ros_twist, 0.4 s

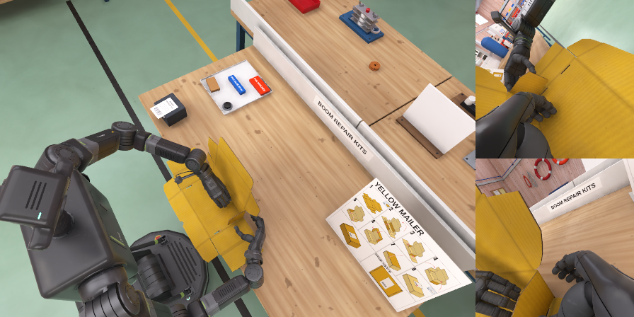R 462 -128 852, -8 92 -37, 100 9 1, 68, tips 15 5 124, 21 88 126, 4 88 125, -12 89 122, -27 90 109. L 422 40 816, 17 -5 -98, -1 100 -5, 89, tips 14 11 122, 21 -92 126, 4 -93 125, -12 -94 122, -28 -95 107. Base. Camera 243 -389 2060, 26 39 -89, 85 -53 1

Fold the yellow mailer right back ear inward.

right_twist: {linear: {x: 0.002, y: 0.002, z: -0.001}, angular: {x: 0.00, y: 0.00, z: 0.00}}
right_gripper: {position: 0.068}
right_thumb: {thumb_x: 0.000, thumb_y: 0.000, thumb_z: 0.000}
right_index: {index_x: 0.000, index_y: 0.000, index_z: 0.000}
right_middle: {middle_x: 0.000, middle_y: 0.000, middle_z: 0.000}
right_ring: {ring_x: 0.000, ring_y: 0.000, ring_z: 0.000}
right_little: {little_x: 0.000, little_y: 0.000, little_z: 0.000}
left_twist: {linear: {x: 0.002, y: 0.001, z: -0.001}, angular: {x: 0.00, y: 0.00, z: 0.00}}
left_gripper: {position: 0.060}
left_thumb: {thumb_x: -0.002, thumb_y: -0.019, thumb_z: -0.001}
left_index: {index_x: 0.002, index_y: -0.014, index_z: -0.003}
left_middle: {middle_x: -0.002, middle_y: -0.001, middle_z: 0.000}
left_ring: {ring_x: 0.000, ring_y: 0.000, ring_z: 0.000}
left_little: {little_x: 0.000, little_y: 0.000, little_z: 0.000}
cmd_vel: {linear: {x: 0.000, y: 0.000}, angular: {z: 0.000}}
